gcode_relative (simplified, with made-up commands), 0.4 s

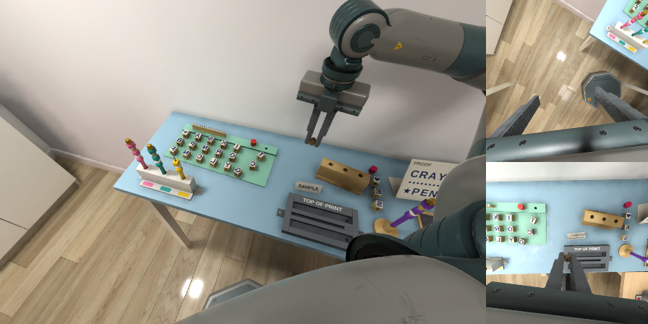R 407 -327 261, 0 -1 -100, -73 -68 1, 14. L 424 457 389, 0 0 -100, 0 -100 0, 128. Base. Camera 124 -26 651, 57 -21 -80, -35 -94 0

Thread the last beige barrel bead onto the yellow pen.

T1 G91 G1 X44.0 Y106.4 Z-0.1 A0.0 B0.0 C3.9 S10.2
T2 G91 G1 X-0.1 Y0.7 Z-0.2
